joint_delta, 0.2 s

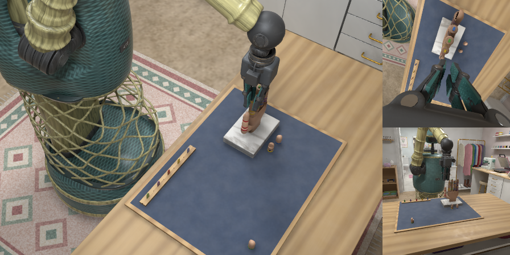R joints 160 -5 2 101 4 -59 97, 712 -163 239, 0 -2 -100, 100 -9 0, 13. Torso joints 463. Camera 912 -982 1168, -26 56 -79, 90 43 1

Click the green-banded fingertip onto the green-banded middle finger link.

R472564493488429512383500 T499
